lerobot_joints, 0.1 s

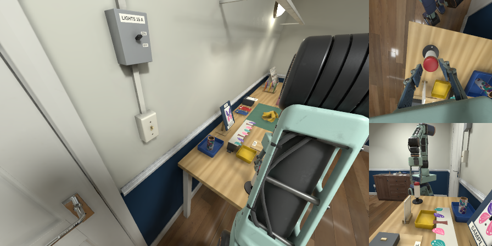R joints 37 15 -13 112 4 53 152, 315 -317 180, 0 0 -100, 40 92 0, 54. Torso joints 351. Base. Camera 7 119 686, 82 -15 -56, -18 -98 0
{"j1.pos": 36.8, "j2.pos": 15.4, "j3.pos": -13.0, "j4.pos": 112.1, "j5.pos": 4.3, "j6.pos": 52.8, "j7.pos": 151.6, "grip.pos": 39, "t1.pos": 350.7, "forward.pos": 0.0, "left.pos": 0.0, "turn_left.pos": 0.0}

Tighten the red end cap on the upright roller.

{"j1.pos": 40.1, "j2.pos": 15.2, "j3.pos": -9.0, "j4.pos": 112.2, "j5.pos": 3.0, "j6.pos": 52.7, "j7.pos": 123.9, "grip.pos": 39, "t1.pos": 350.7, "forward.pos": -0.2, "left.pos": -0.1, "turn_left.pos": 0.0}
